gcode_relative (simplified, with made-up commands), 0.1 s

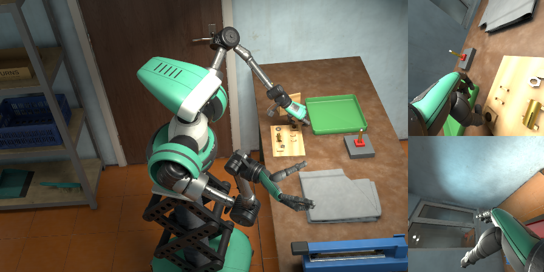R 515 -365 565, 96 23 17, 28 -88 -39, 96, tips 15 -12 123, 21 106 124, 4 106 125, -13 107 122, -28 104 102. L 414 452 70, 9 26 -96, -96 29 -1, 23, tips 16 -21 107, 17 -73 107, 6 -43 74, -10 -40 66, -21 -39 60. Base. Camera 565 -1276 1574, -26 70 -67, 96 26 -10

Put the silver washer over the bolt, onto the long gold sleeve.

T2 G91 G1 X-20.1 Y6.3 Z-3.7 A-2.9 B0.9 C1.7 S22.8
